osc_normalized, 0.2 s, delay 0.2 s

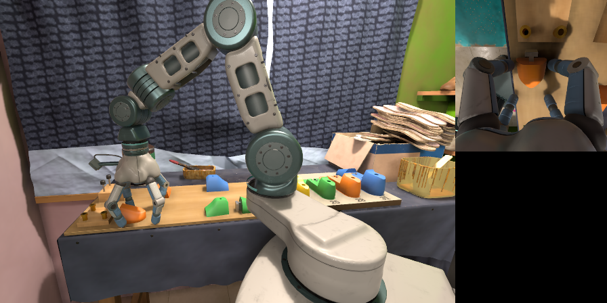R 506 37 30, 0 0 -100, -6 -100 0, 91, tips 0 -55 157, 55 0 158, 0 55 157, -54 0 158. Base. Camera 55 339 324, 51 -82 -25, -85 -53 1

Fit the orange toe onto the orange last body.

[0.000, 0.000, -0.003, 0.000, 0.000, 0.000, -0.06, 0.000, -0.021, 0.003, 0.035, 0.000, 0.004, 0.000, 0.035, 0.007, -0.034, 0.000, 0.004, 0.000, 0.000, 0.000]
